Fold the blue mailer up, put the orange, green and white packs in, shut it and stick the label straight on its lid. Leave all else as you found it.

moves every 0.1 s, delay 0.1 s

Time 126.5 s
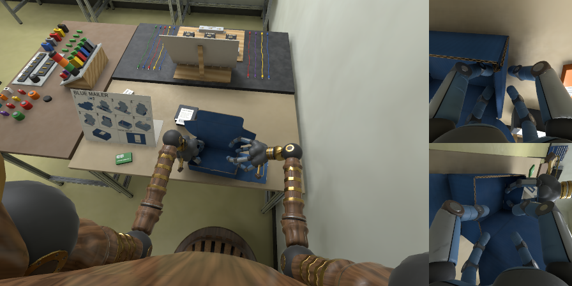C560 R529726365419553523475433570072t500455678i546500678m500547679r450500680e570674247 L477746376523594525422533447050t500535679i534500679m500465679r466500679e444675256

Rr495495501
Rt500483504 Li499500499
Rt500482504r496495501 Lt500496500i499500500m500505500r505500500
R499509494 L498500499t500490500i500499500m500510500r510500500
R499510494500500501500r497495501 L497500499t500488500i501500500m500513500r512500500
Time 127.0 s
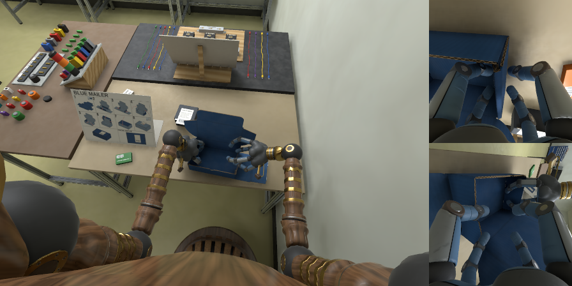C560 R530726365419554523475433570072t500455678i546500678m500547679r451500679e570674247 L476746376523594525422533447040t500529679i535500679m500469680r472500679e444675255

Rt500481503 L497501500t500488500m500501499r513500499
Rt500483503r494495501 L498501500t500497498i495500498m500506497r505500497
Rr493495501 L498501500t500488491i476500489m500523486r520500487
Lt500478484i461500478m499540474r532500476
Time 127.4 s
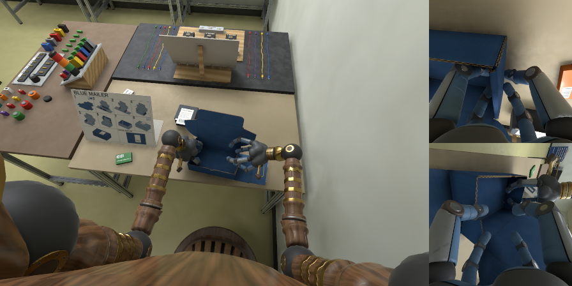C560 R530727365419554523475432569076t500451679i546500678m500547679r456501678e570674247 L476747376523594525422533447026t500522677i529500676m501476677r482500676e444675255

Rt500485502r491495502 L498500500t500482488i471500483m499531480r525500483
Rt500486502r490495502 Lt500488493i483501490m495522486r519496487
Rr489495502 Lt500487492i480504487m493524484r521494485
Lt500484489i476504483m492527480r525494481
